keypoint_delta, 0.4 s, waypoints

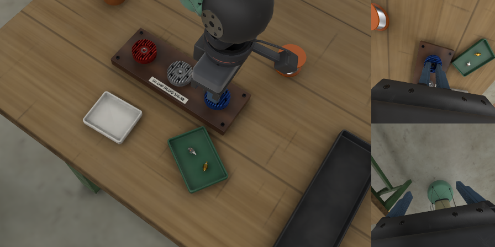R -463 383 -188, 0 100 0, -65 0 -76, 110. L 70 570 320, -1 100 0, -54 0 -84, 14. Camera 619, 3 91 41, 100 -3 0

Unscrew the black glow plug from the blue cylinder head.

R500500500501499500501499500 L500502500509500512492500490
